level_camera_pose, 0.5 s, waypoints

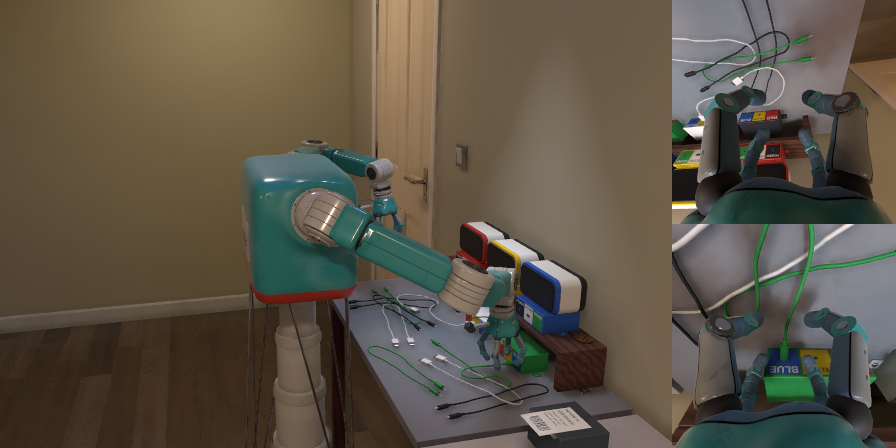R 414 778 1482, 8 100 3, 51 -6 86, 65, tips 0 -37 123, 37 0 123, 0 41 124, -37 0 123. L 164 599 1992, 15 99 2, -77 10 63, 55, tips 0 34 123, 34 0 123, 0 -34 123, -34 0 123. Base. Camera 816, 0 27 96, 100 1 0
R604694621508600503551494586065t500500500i500500500m500500500r500500500 L541650748515599502423510563055t500500500i500500500m500500500r500500500 B500500500

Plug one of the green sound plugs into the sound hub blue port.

R597685621506600504523495597070i501500500m500502500 L541650748515599502423510563054i501500500m500499500
